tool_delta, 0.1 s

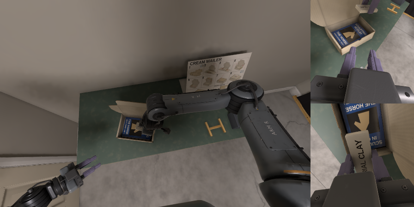R -52 696 137, -21 98 5, 17 -2 99, 40. L -272 634 -33, 67 50 55, 63 -1 -77, 28. Base. Head -8 68. Camera 885, 0 93 37, 100 0 0

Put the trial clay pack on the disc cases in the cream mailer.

R527493543501488497496 L500500500 B500500500
